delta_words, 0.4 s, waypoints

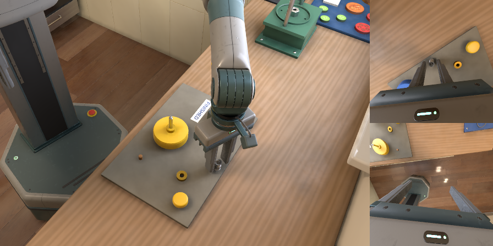R -351 452 401, 0 100 0, -73 0 -68, 128. L 109 731 462, 0 100 0, -84 0 -54, 36. Camera 1624, 3 78 62, 100 -4 0

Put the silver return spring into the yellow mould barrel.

R right 0 tipaway 0 L right 0 tipaway 0 close 25
